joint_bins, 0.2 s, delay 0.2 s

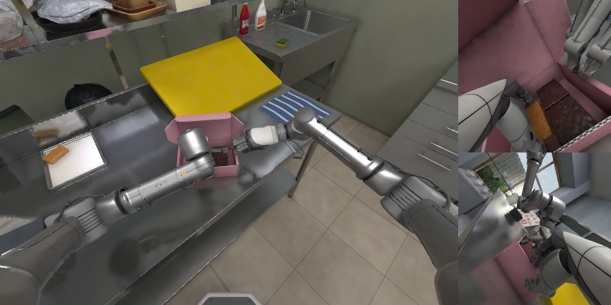R joints 40 37 -38 90 114 -56 -88, 631 -44 919, 23 58 -78, -32 81 50, 30, tips 15 28 134, 26 73 135, 7 73 136, -10 44 71. L joints 35 27 -53 107 10 -90 70, 623 94 874, 0 0 -100, -99 -11 0, 53, tips 10 -1 133, 17 -92 135, 7 -47 74, -11 -44 65. Torso joints 783. Base. Head 0 49. Camera 133 0 1478, 66 0 -75, 0 -100 0

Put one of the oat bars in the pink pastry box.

128 128 128 128 128 128 128 68 128 128 128 128 128 128 128 128 128 128 128 128 128 128 128 128 128 128 128 126 128 131 127 128 124 128 128 128 128 128 128 128 128 128 128 128 128 128
